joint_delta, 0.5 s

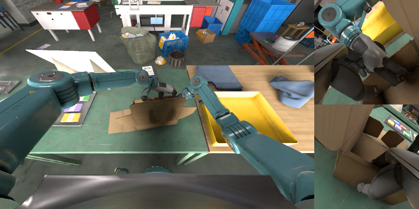R joints 43 13 -29 68 66 -93 -65, 462 -103 829, -20 0 -98, -6 100 1, 5, tips 15 38 123, 22 57 124, 4 60 123. L joints 81 16 -99 73 112 -31 -43, 511 -64 900, 3 -20 -98, -16 97 -21, 30, tips 15 -23 124, 21 -67 125, 4 -71 126. Torso joints 333. Base. Head 0 54. Camera 131 1 1379, 58 0 -81, 0 -100 0

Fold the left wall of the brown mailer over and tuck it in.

R456521502577481542485495t502513496i499491496m500497499 L492491515474510485477503t500499500i500493500m500501499 B500500500 E499500
